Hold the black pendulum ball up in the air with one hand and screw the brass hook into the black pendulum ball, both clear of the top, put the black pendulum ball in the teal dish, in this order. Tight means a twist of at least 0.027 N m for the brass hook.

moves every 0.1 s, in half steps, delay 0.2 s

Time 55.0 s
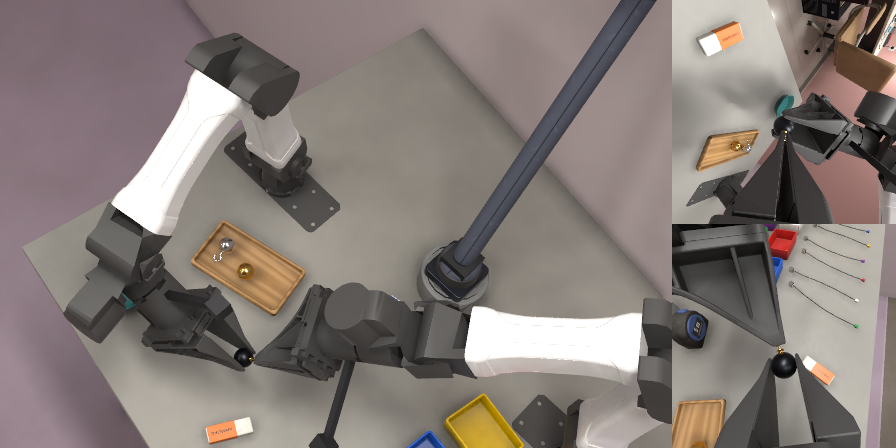C563 R496802351566566464456495410024 L498796351424558530442419509001

L502502498498500500525
hold
hold
hold
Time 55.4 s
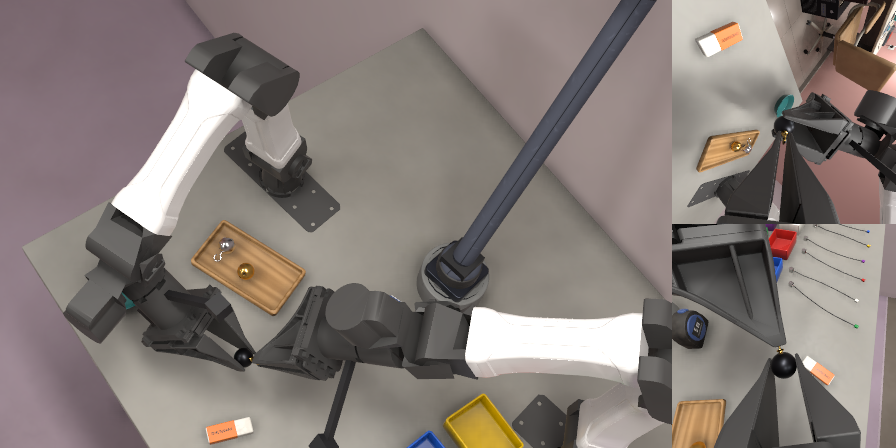C563 R496802351566566464456495410024 L498796351424558530442419509018

L500502500505496497500
L500502498537472484500
L500500498572444470500
L502500500596426462500
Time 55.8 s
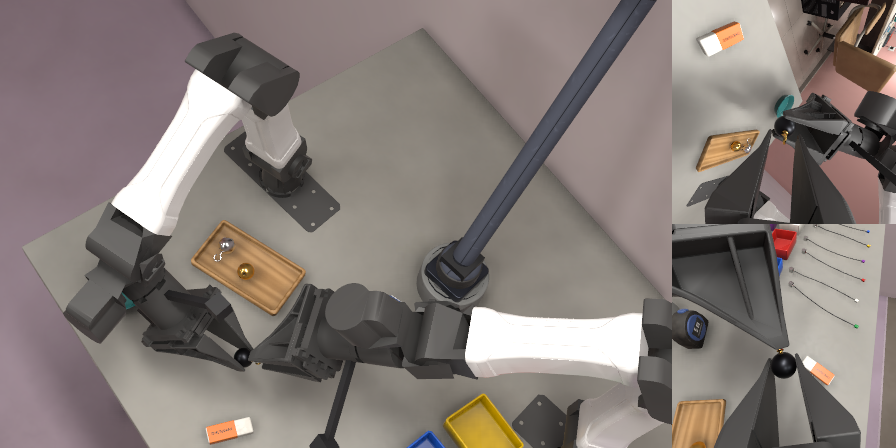C563 R496802351566566464456495410024 L498796351424558530441420505026

L502502502603420457500
L502504502603422457500
L502502502605422457500
L502502500605422457500
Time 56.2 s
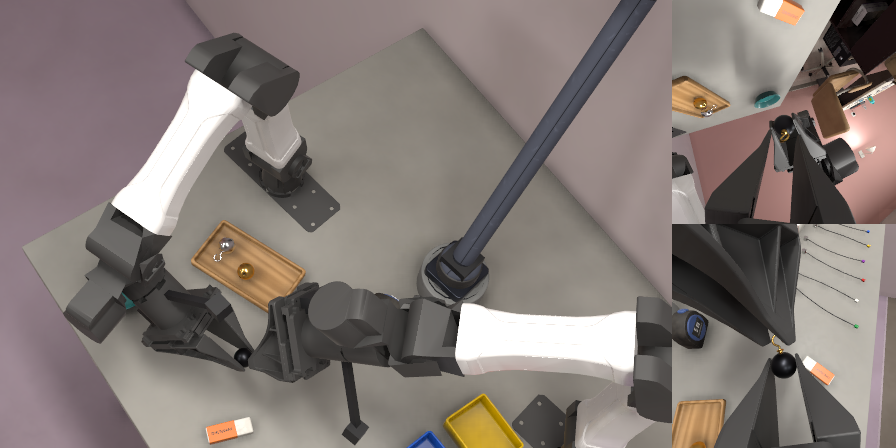C563 R496802351566566464456495410024 L498796351424558529440454435026

L502502500605420457500
L502502500605420457500
L502500502603420457500
L500500502605420457500
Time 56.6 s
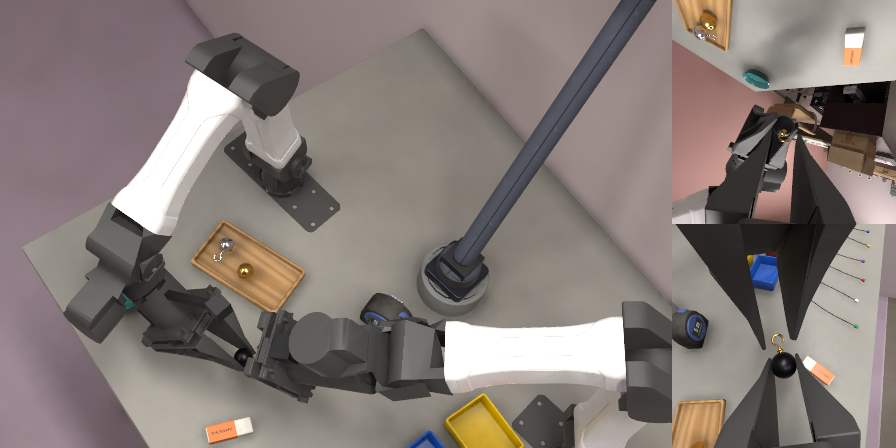C563 R496802351566566464456495410024 L498796351424558530481524405026

L500500502605422459491
L500500502605422459500
L500498502598426462478
L498496500567448475500
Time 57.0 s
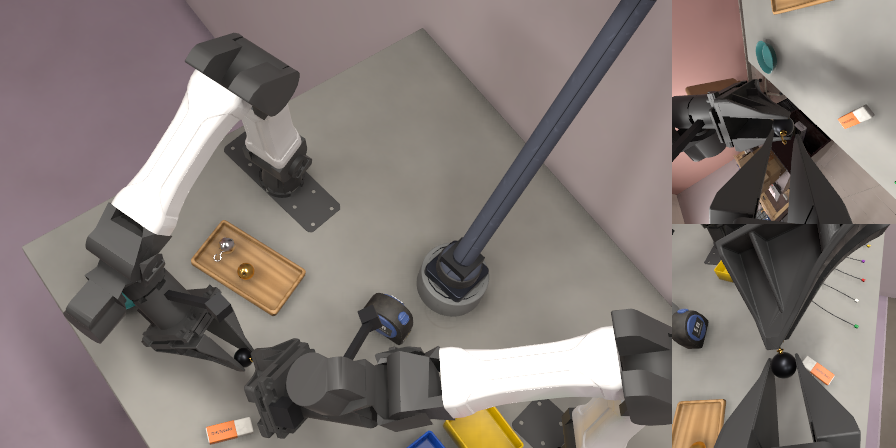C563 R496802351566566464456495410024 L498797351425559530538575446017

hold
hold
L500498500495504503500
L500498502465528516500
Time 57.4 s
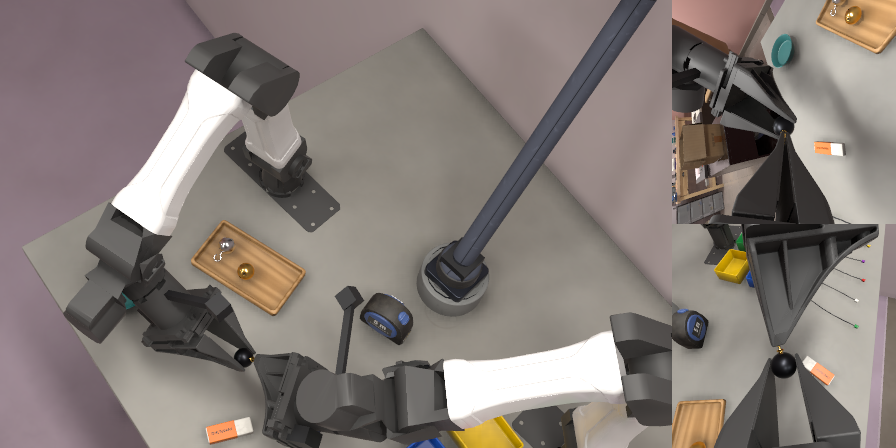C563 R496802351566566464457495410024 L498796351425559530559580490001

L500498502428556530500
L498498500404574538500
L498498500397578541500
L498500500397580541500
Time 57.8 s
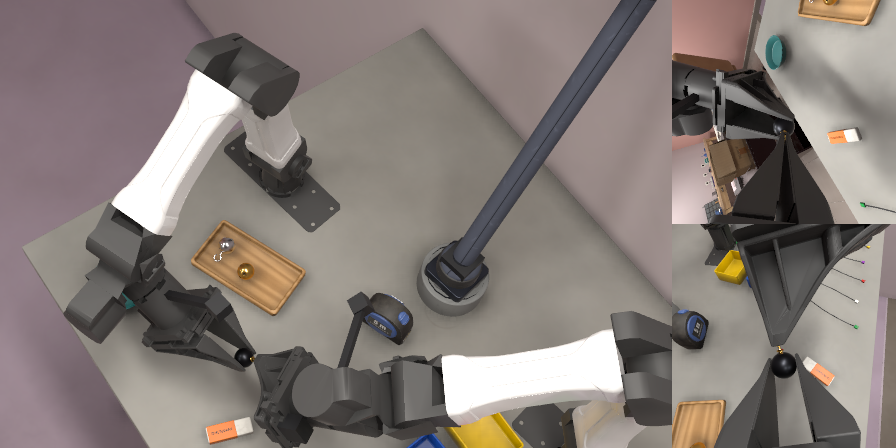C563 R496802351566566464456495410024 L498796352424558530542578455001

L498500500397580541500
L500500500397580541500
L500500500395580541500
L500500500395580541500
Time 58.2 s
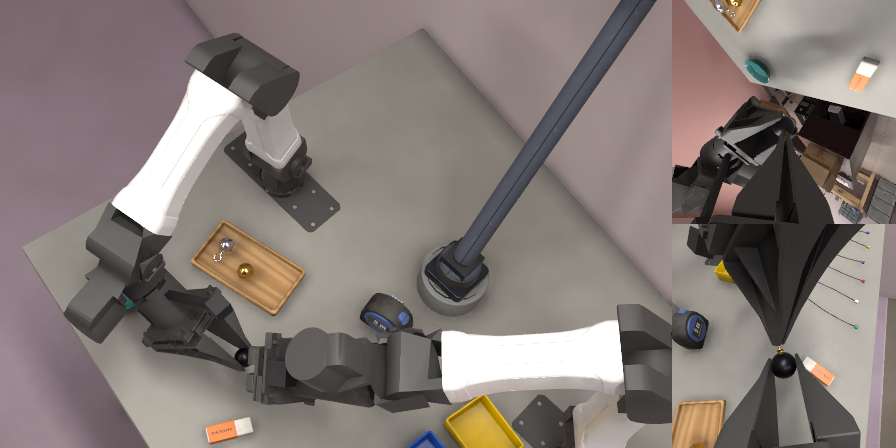C563 R496802351566566464456495410024 L498796351424558530488532406001

L500500500395580541500
L500502500395580541500
L500502500397580541500
L502502500395580541500
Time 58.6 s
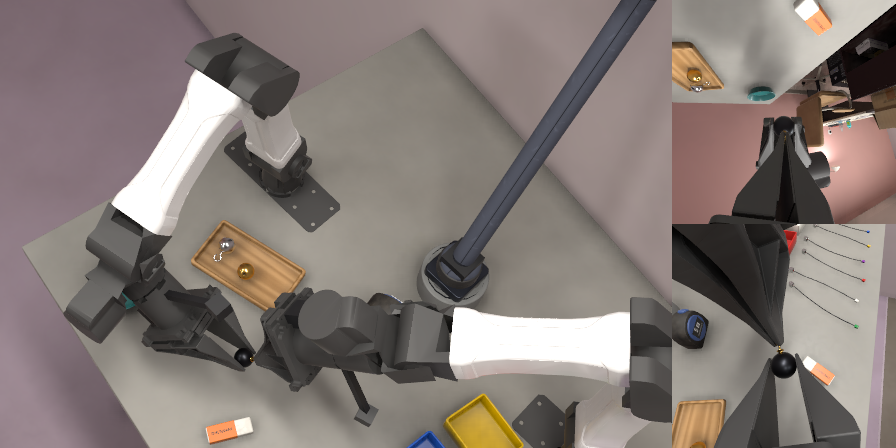C563 R496802351566566464456495410024 L498796351424558530442462428001

L502502502402576538525
L502502500433552525500
hold
L500498500491506505500
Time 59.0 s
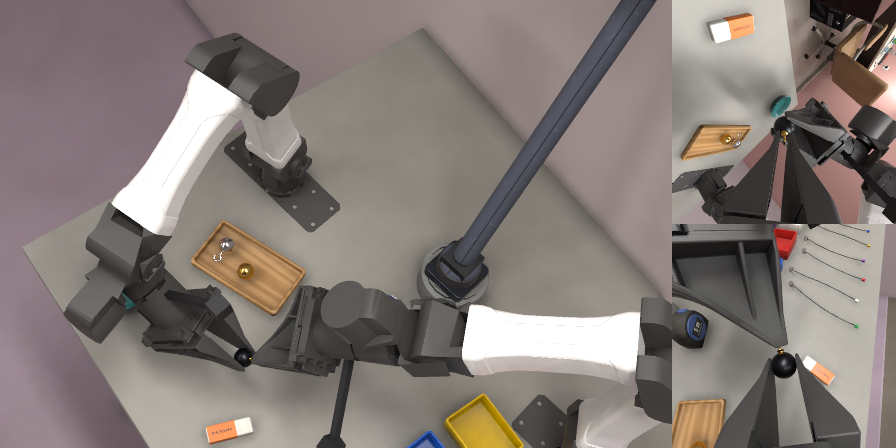C563 R496802351566566465457495410024 L498796351424558530439421500021

L500496500504496501500
L498496500537472488500
L498496500574444474500
L498498502596426462500
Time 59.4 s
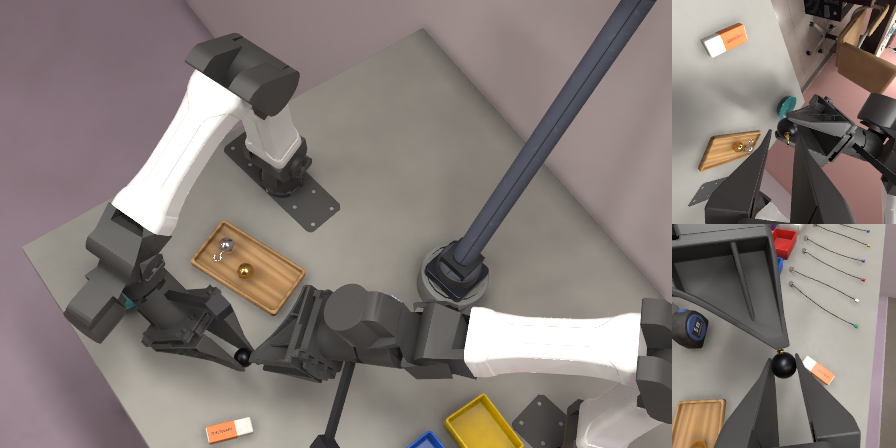C563 R496802351566566465457495410024 L498797351425559530440420505026

L502502500603420457500
L502502500605420457500
L502502502605420457500
L502502502603422457500
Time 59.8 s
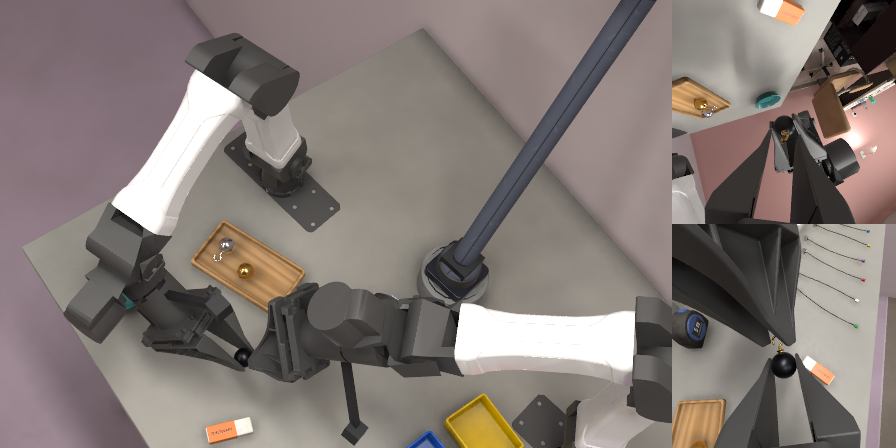C563 R496802351566566465457495410024 L498796351424558530440454435026

L502502502603422457500
L502500502605420457500
L502500500605420457500
L500500500605420459500
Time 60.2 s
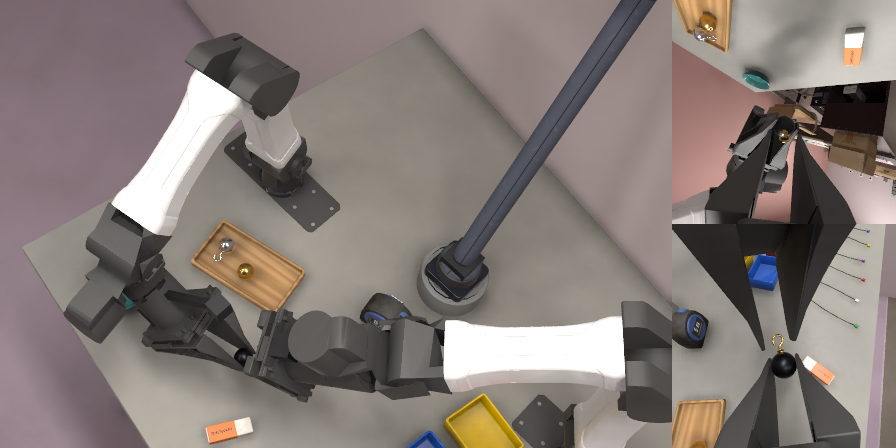C563 R496802351566566465457495410024 L498796351424558530481523405026

L500500502605420459491
L500500502605420459500
L498496500598426462482
L498496500567450475500
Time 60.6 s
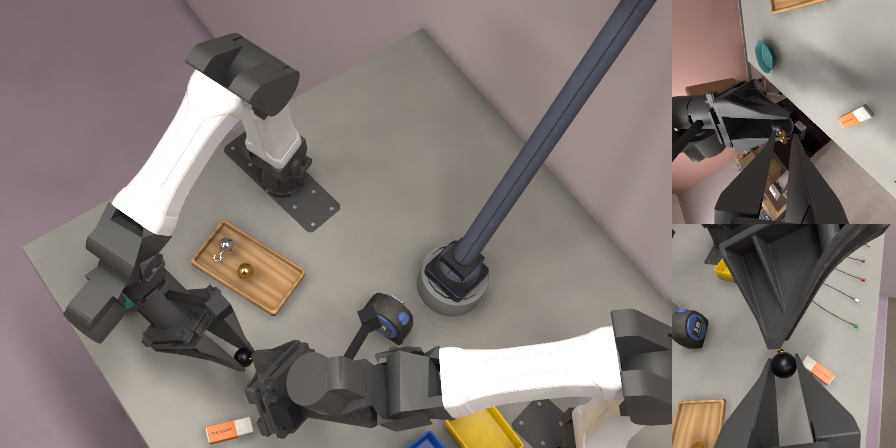C563 R496802351566566465457495410024 L498797351425559529538575446017

L500498500532476489500
hold
L500498500495504503500
L500498500463528516500
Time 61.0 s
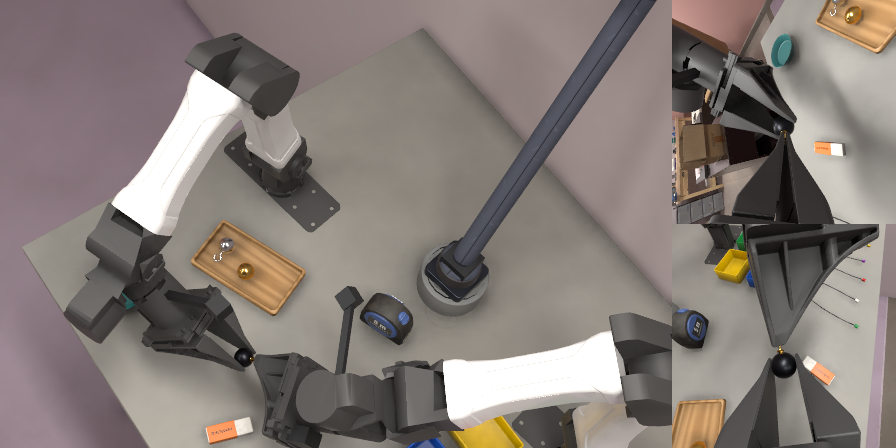C563 R496802351566566465457495410024 L498796351425558530559581490001

L500498500428556530500
L498498500404574538500
L498500500398578539500
L498500500395580541500
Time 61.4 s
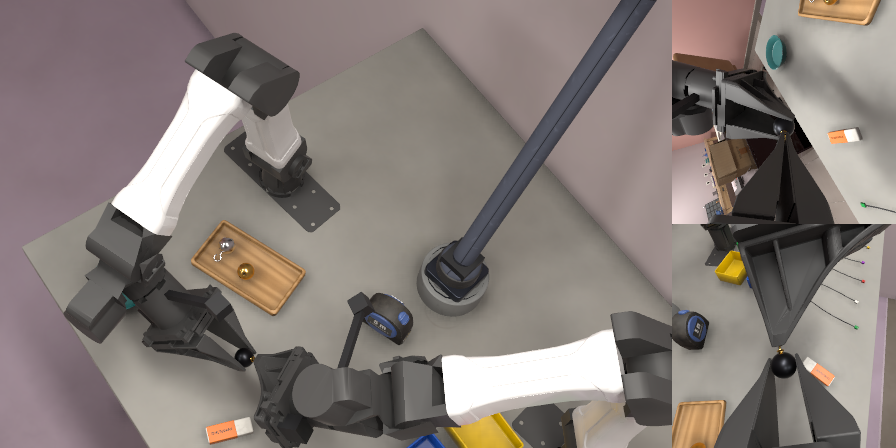C563 R496802351567565464456495410024 L498796351424558530542579455001

L498500500397580541500
L500500500397580541500
L500502500397580541500
L500500500395580541500
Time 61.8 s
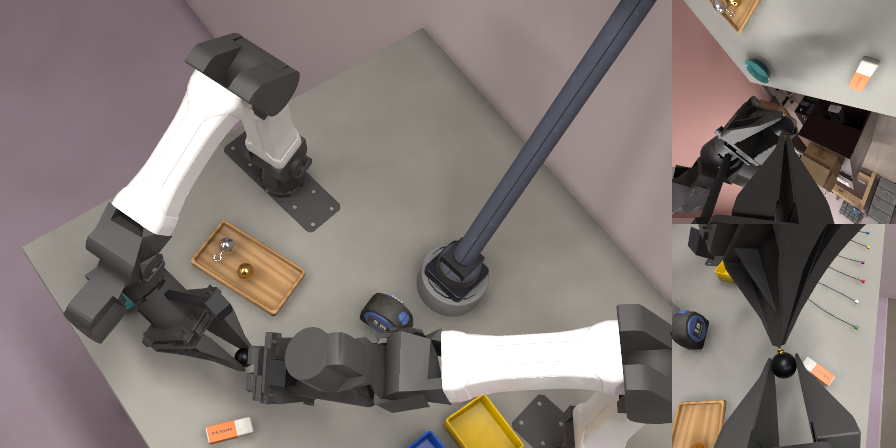C563 R496802351566566464456495410024 L498796351424558530488532406001

L500502500395580541500
L500502500395578541500
L502502500395580541500
L502502500395580541500
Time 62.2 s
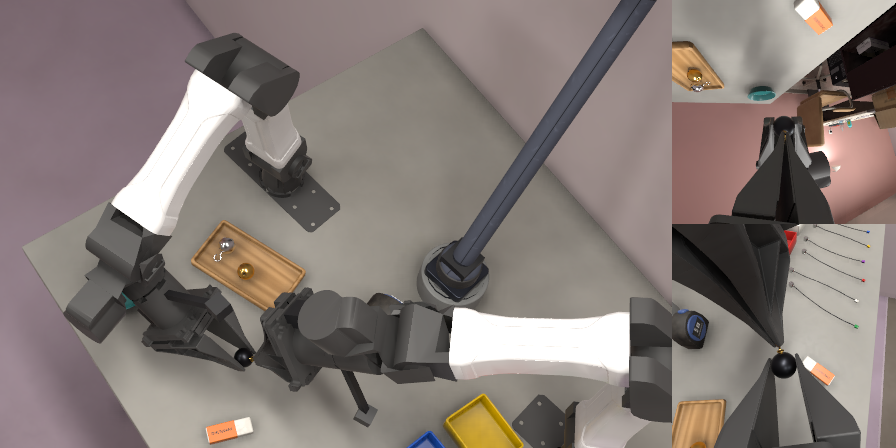C563 R496802351566566464456495410024 L498796351424558530442462428001

L502502500402574538500
L502502500433550525500
L502502500470524511500
hold
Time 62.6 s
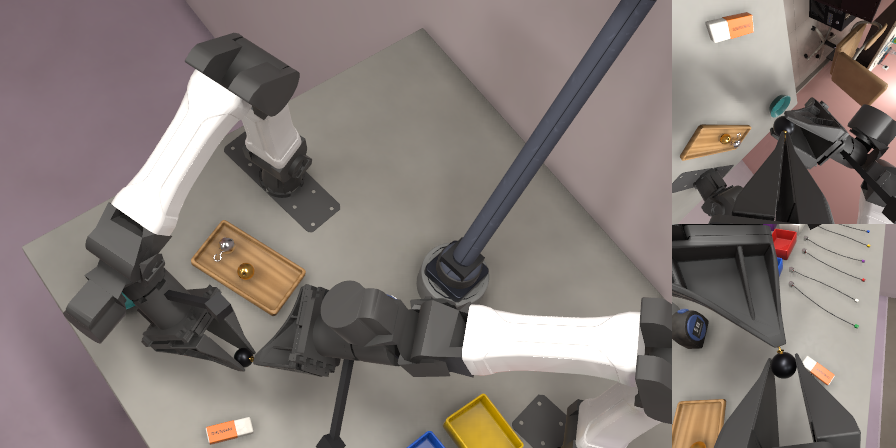C563 R496802351566566465456495410024 L498796351424558530439420500001

L502502500498502500500
hold
L502502500498500500525
hold
hold
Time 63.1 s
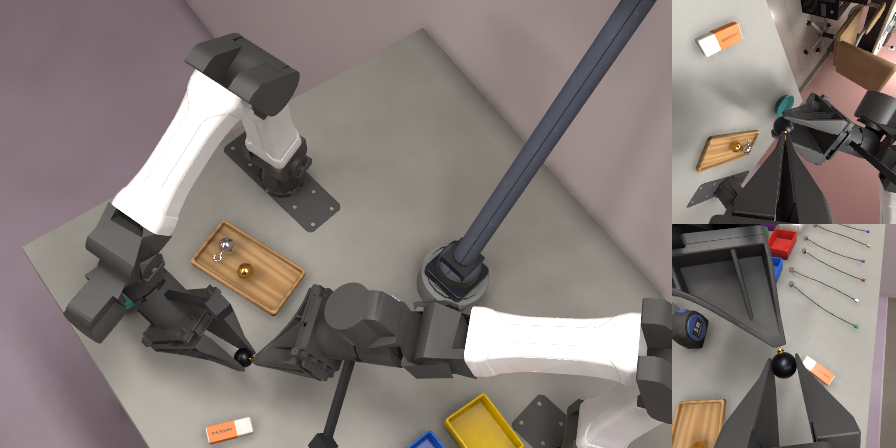C563 R496802351566566465457495410024 L498796351424558530442419508001

hold
L500502500507496497500
L500502498537472484500
L502500500572444470500
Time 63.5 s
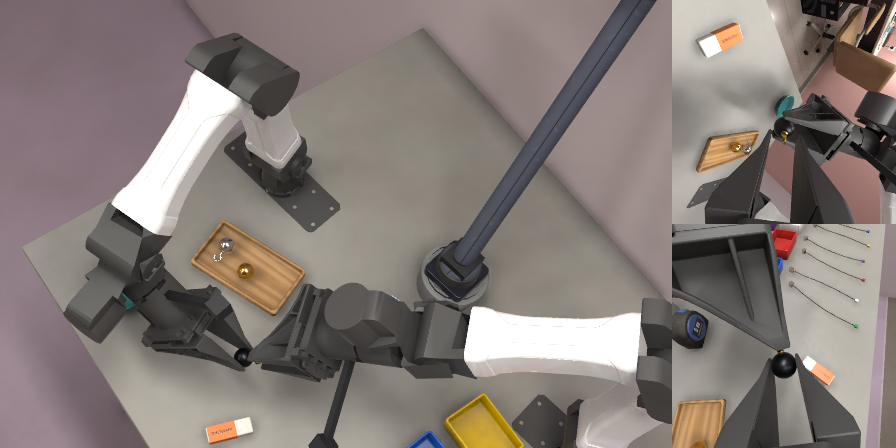C563 R496802351566566465457495410024 L498796351424558530442419509026

L502500500596426462500
L502502500603422459500
L502504500605422457500
L502502502605422457500
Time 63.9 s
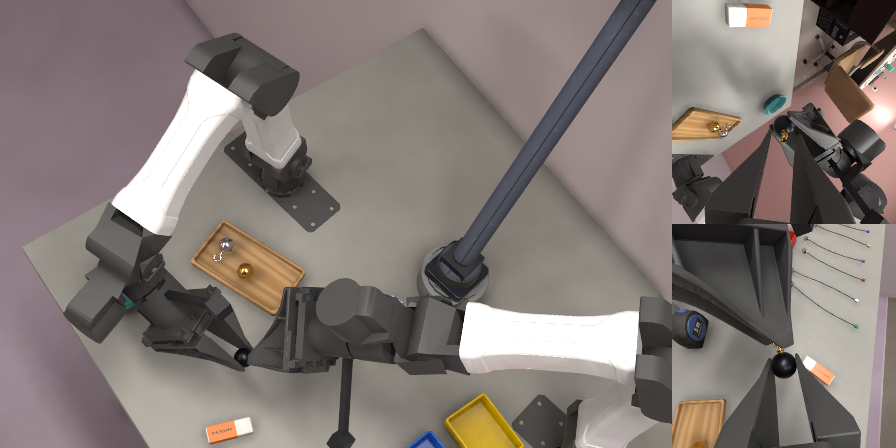C563 R496802351566566465457495410024 L498796351424558530435434461026

L502502502605420457500
L502500502605420457500
L502502502603422457500
L502500502605422457500
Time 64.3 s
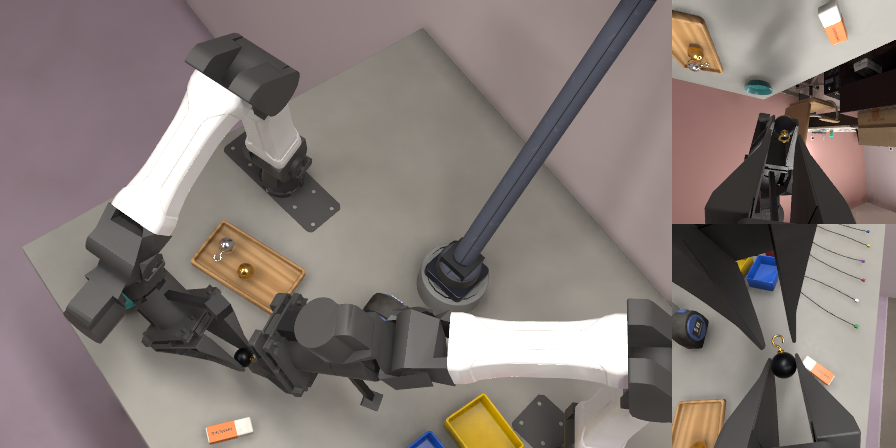C563 R496802351566566465457495410024 L498796351424558530462497408026

L502500500605420457500
L500500500605420457491
L500500500603422459500
L498496502598426464480
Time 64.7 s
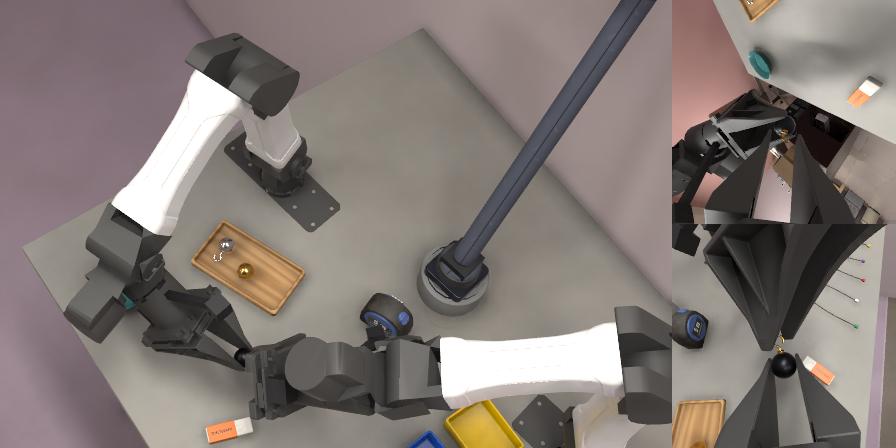C563 R496802351566566465457495410024 L498796351424558530518562423026

L498496502567448475500
hold
L500498500509494497500
L500498500495504503500
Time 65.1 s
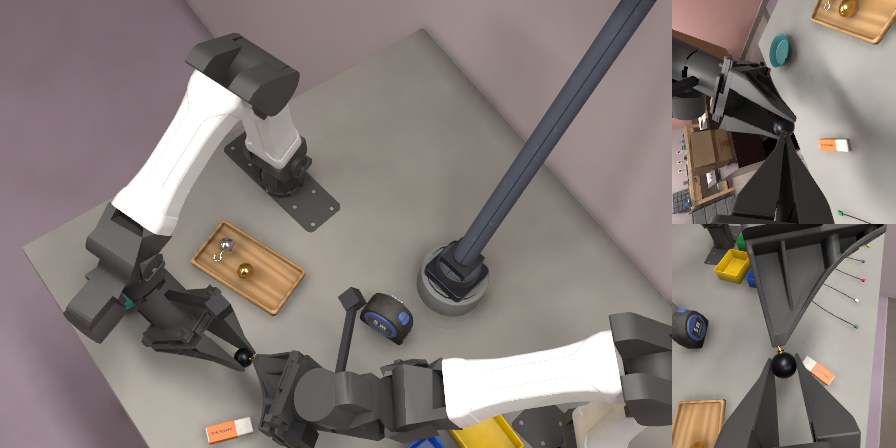C563 R496802351566566464457495410024 L498796351425559530557581486001

L500498500465528516500
L500498500428556530500
L500498500404574538500
L498500500397580541500
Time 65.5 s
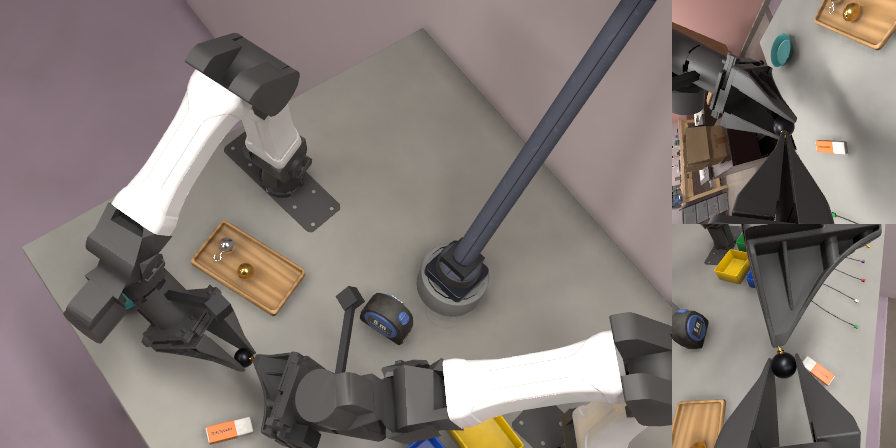C563 R496802351566566464456495410024 L498796351425558530555581481001

L498500500397580541500
L500500500395580541500
L500500500395580541500
L500502500395580541500
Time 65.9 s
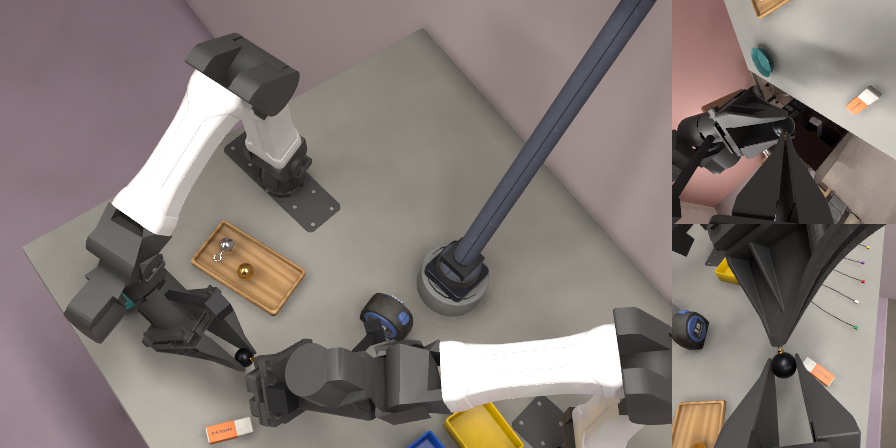C563 R496802351567565464456495410024 L498796351424558530510555417001

L500502500395580541500
L500502500395580541500
L500502500398580539500
L502502500397580541500
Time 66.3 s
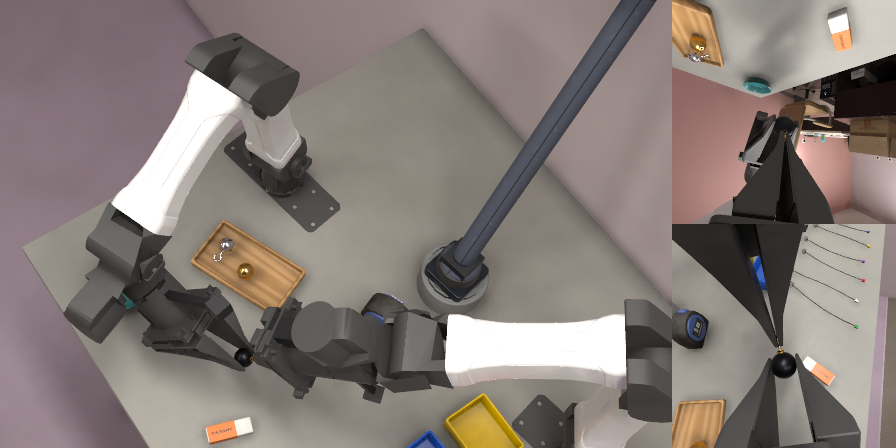C563 R496802351566566465457495410024 L498796351424558530455487411001

L502502500397580541500
L502502500402574538525
L502502500433550525500
hold
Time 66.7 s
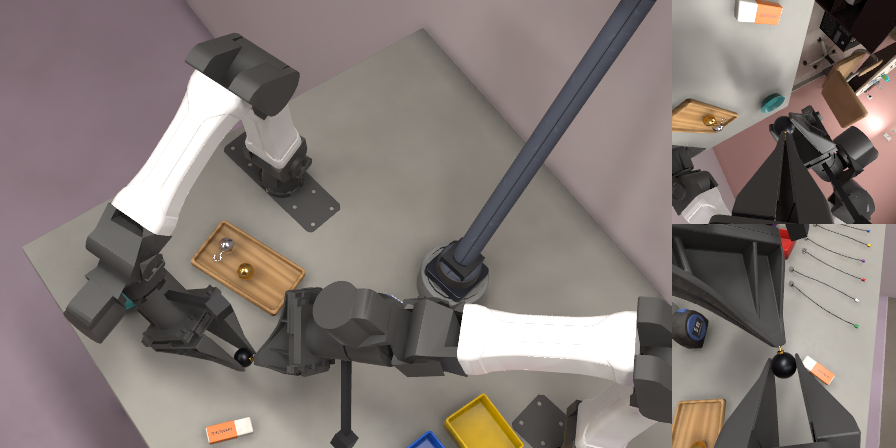C563 R496802351566566465457495410024 L498796351424557530435429473001

L500498500491506505500
L498496500504496501500
L498496500537472486500
L498496500572444472500
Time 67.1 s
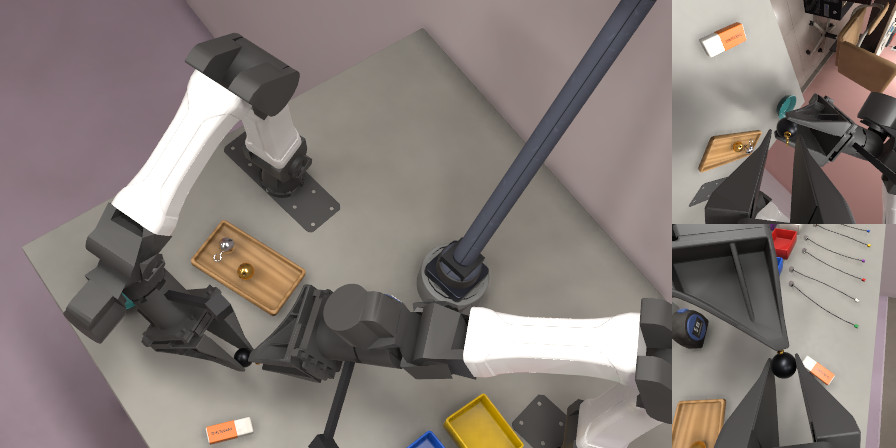C563 R496802351566566465457495410024 L498797351425559530441420509026

L500498502596426462500
L502502500603420459500
L502502500603420457500
L502502500605420457500
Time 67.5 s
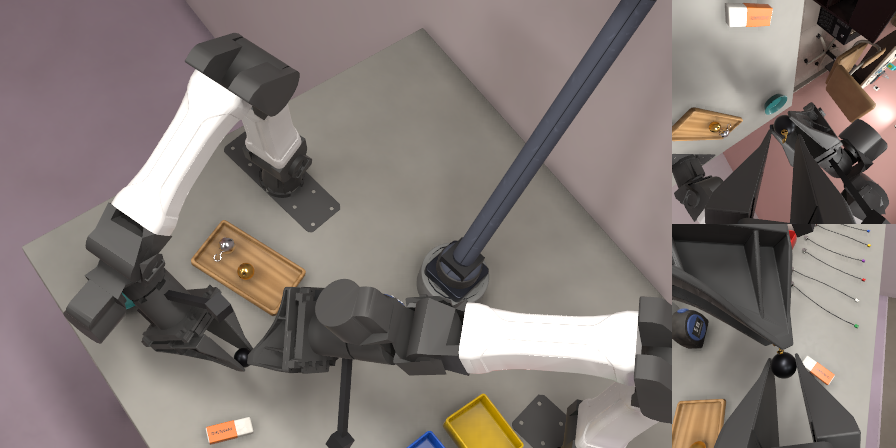C563 R496802351566566465457495410024 L498796351424558530435435462026

L502502502605420457500
L502502502605420457500
L502500500605420457500
L502500500605420457500
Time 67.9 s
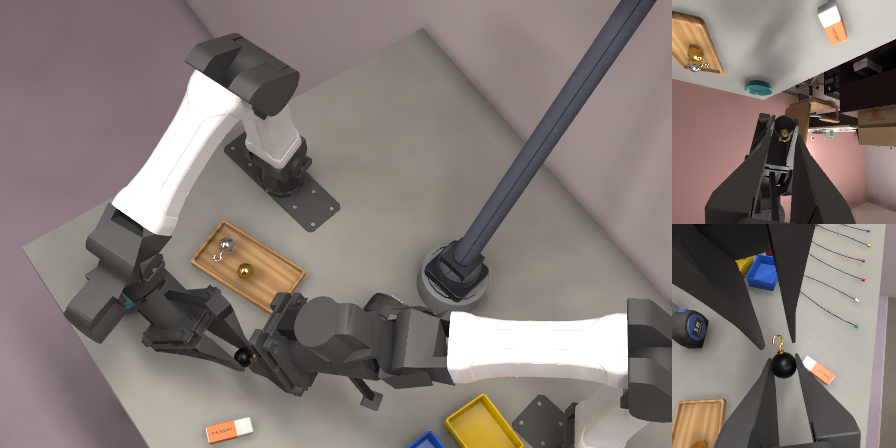C563 R496802351566566465457495410024 L498796351424558530461496408026

L500500502605420457500
L500502502605420459491
L498500502605420459500
L500498500598426462483
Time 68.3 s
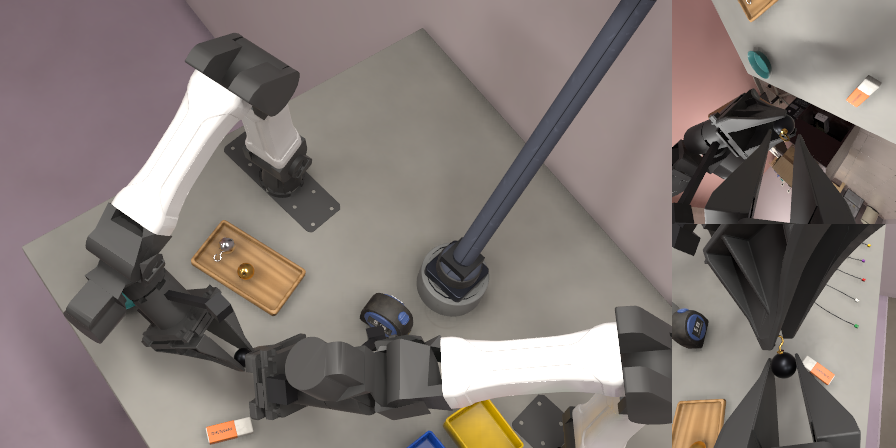C563 R496802351566566465457495410024 L498796351424559529518561423026

L498496500567450475500
hold
hold
L500498500495504503500
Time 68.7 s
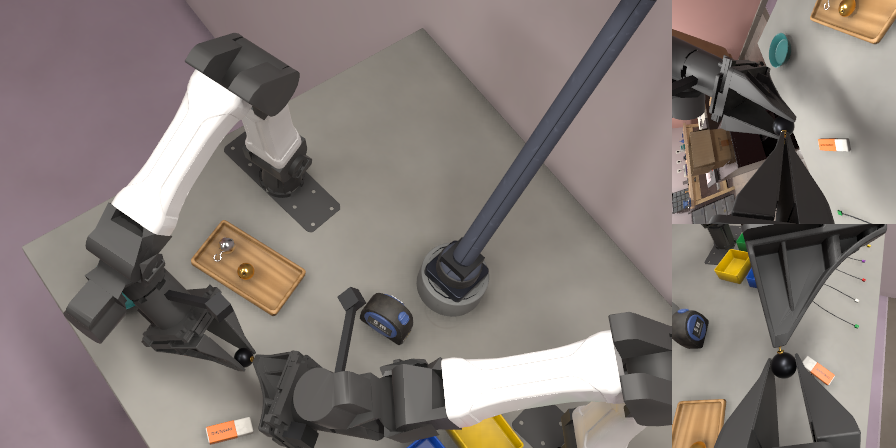C563 R496802351566566465457495410024 L498797351425559530558581486001

L500496500465528516500
L500496500428556530500
L500498500406574538500
L500500500399578541500
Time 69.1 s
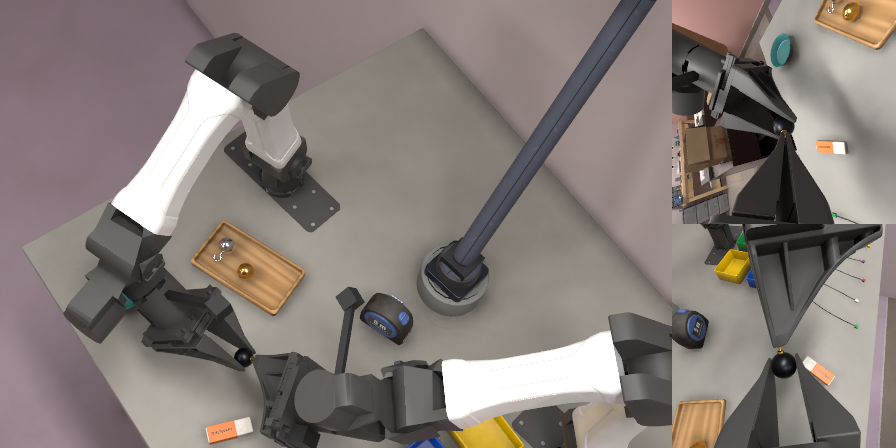C563 R496802351566566464456495410024 L498796351425559530555581480001

L500500500397580541500
L500502500395580541500
L500502500395580541500
L500502500395580541500
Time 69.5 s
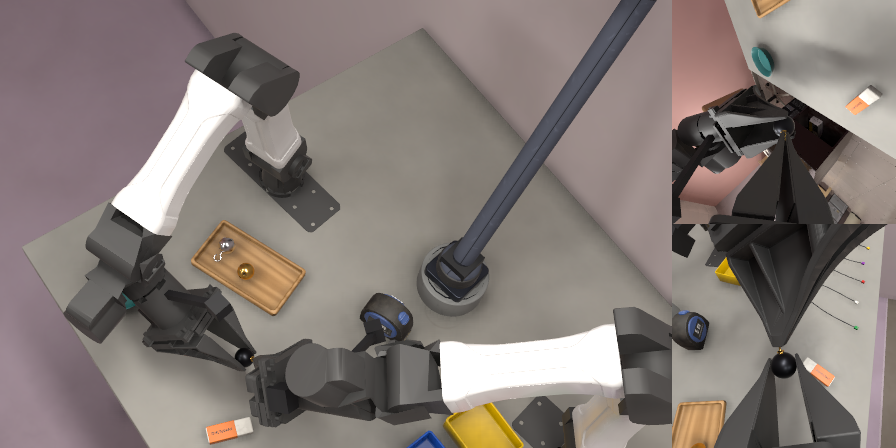C563 R496801351567565464456495410024 L498796351424558530510555417001

L502502500395580541500
L502502500395580541500
L502502500396578539500
L502504500396580539500
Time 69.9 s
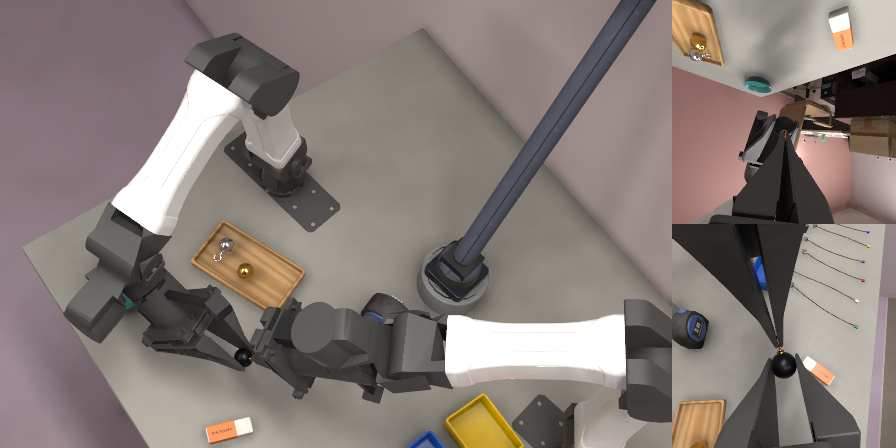C563 R496802351566566464456495410024 L497796351424558530455487411001

L502504500395580541500
L502504500402576538500
L502502500433550525500
hold
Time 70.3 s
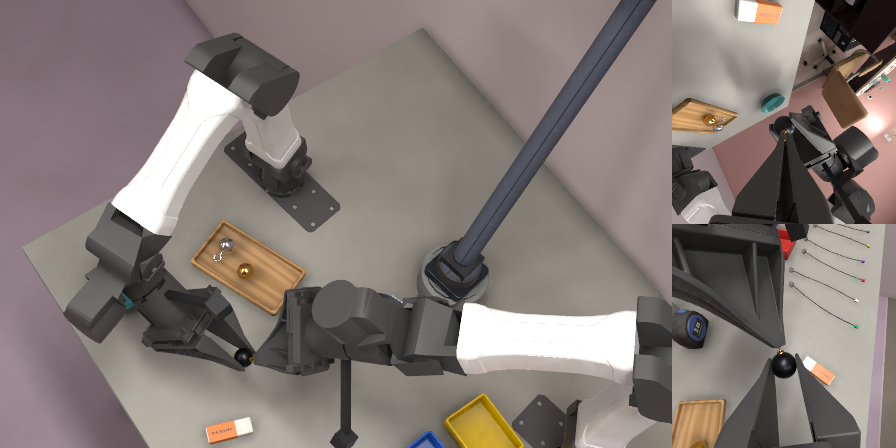C563 R496802351566566464456495410024 L497796351424558530435429472001

L502502498491506503500
hold
hold
L502502500498500500525
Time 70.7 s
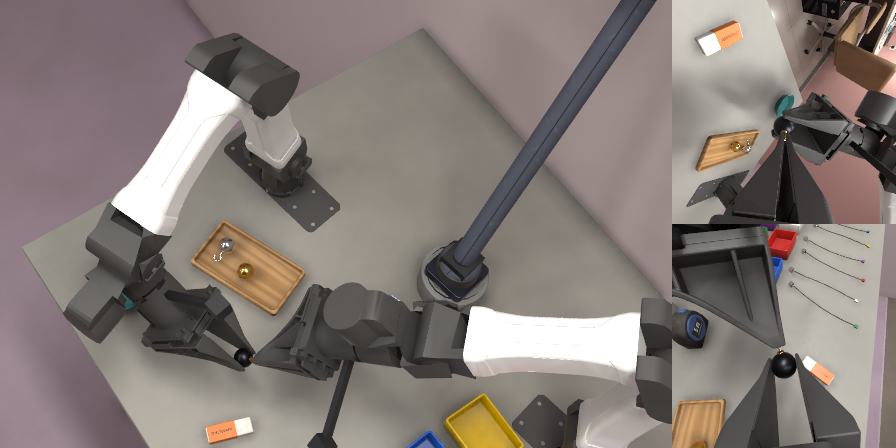C563 R496802351566566464457495410024 L497796352424558530442419508001

hold
L502502498
hold
L500500498505496497500
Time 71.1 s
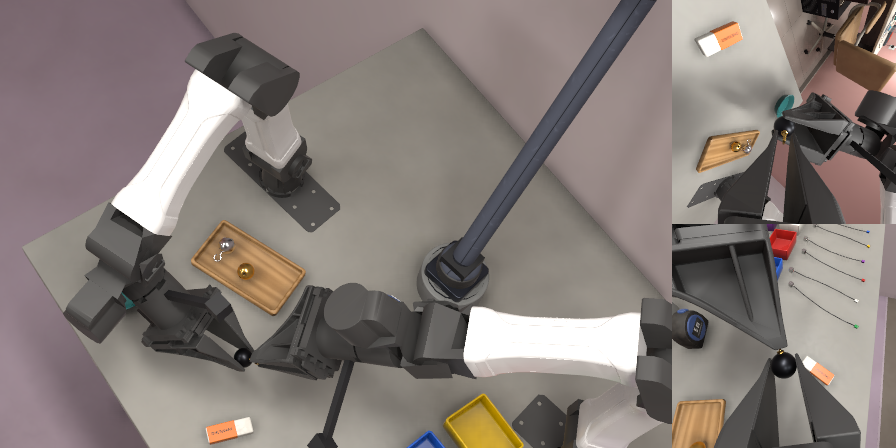C563 R496802351566566464457495410024 L498796352424558530442419509025

L500500498537470484500
L500500500572444470500
L502502500596426462500
L502502500603422459500
